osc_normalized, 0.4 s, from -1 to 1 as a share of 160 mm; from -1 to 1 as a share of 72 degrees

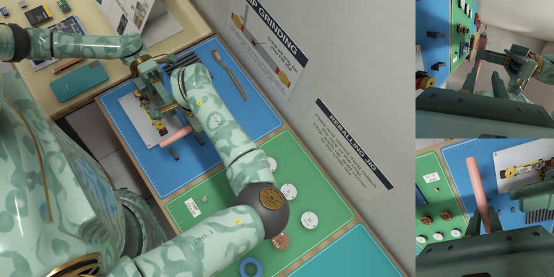R 389 38 125, 1 0 -100, 0 100 0, 19. L 363 105 140, -1 -100 0, 0 0 100, 33. Base. Camera 189 -283 990, 23 29 -93, 84 -55 3

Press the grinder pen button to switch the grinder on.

[-0.001, 0.005, 0.083, 0.000, 0.000, 0.000, 1.00, 0.000, -0.167, -0.003, 0.000, 0.000, 0.000, 0.40, 0.000, 0.000, 0.000]
